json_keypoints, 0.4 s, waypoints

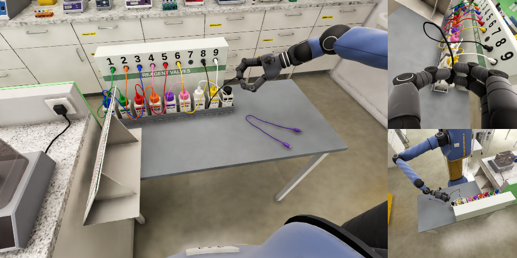R 751 -393 1017, 34 76 -56, 89 -5 46, 5, tips 0 -16 158, 15 11 160, -15 12 160. Base. Camera 129 -29 1507, 62 -16 -77, -25 -97 -1
{"arm": {"points": [711.0, -483.9, 1084.1, 740.3, -392.4, 1011.0, 762.2, -393.7, 1022.5], "thumb": [0.0, -15.8, 158.0], "index": [15.2, 10.6, 159.8], "middle": [-15.2, 12.4, 159.7]}, "base": [0.0, 0.0, 0.000]}

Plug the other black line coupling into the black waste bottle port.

{"arm": {"points": [698.7, -471.2, 1065.2, 759.9, -380.3, 1015.3, 776.2, -389.6, 1022.2], "thumb": [0.0, -5.3, 151.8], "index": [15.2, 1.2, 154.8], "middle": [-15.2, 2.6, 154.7]}}
